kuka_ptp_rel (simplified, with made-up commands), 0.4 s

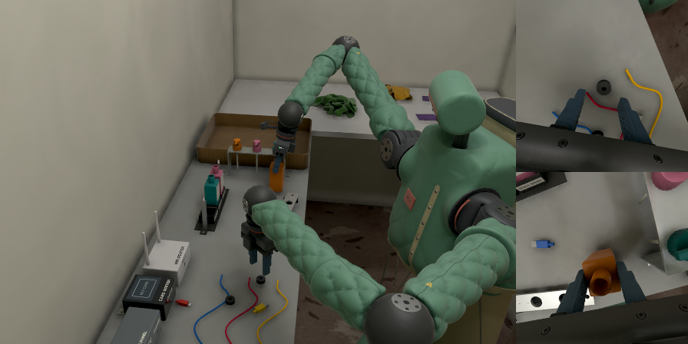R joints 8 111 -1 144 97 -75 -100, 466 -416 103, 18 -9 -98, -46 -89 0, 41. L joints 102 36 -97 117 -81 86 103, 650 39 62, 0 0 -100, -39 92 0, 47. Torso joints 478. Camera 916 1032 948, -22 -84 -50, -97 25 0

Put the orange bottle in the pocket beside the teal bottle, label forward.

R: PTP_REL {A1 -9.13, A2 7.02, A3 12.18, A4 -4.99, A5 6.87, A6 0.97, A7 6.79}
R: GRIP(36.3)
L: PTP_REL {A1 -0.05, A2 0.06, A3 -0.01, A4 -0.05, A5 -0.01, A6 -0.03, A7 -0.11}
